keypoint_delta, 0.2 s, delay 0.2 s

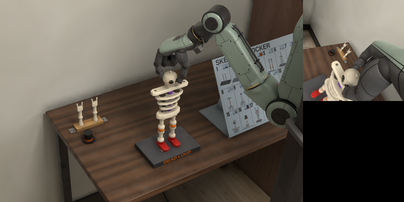R 92 906 1363, -1 100 0, -90 -1 43, 28, tips 19 23 148, 21 88 150, 8 54 76, -13 51 67. Base. Camera 1216, 2 60 80, 100 -3 0

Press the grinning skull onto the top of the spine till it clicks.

R501500500504499497496499501t500496500i500505499m500500501r500499501 B500500500
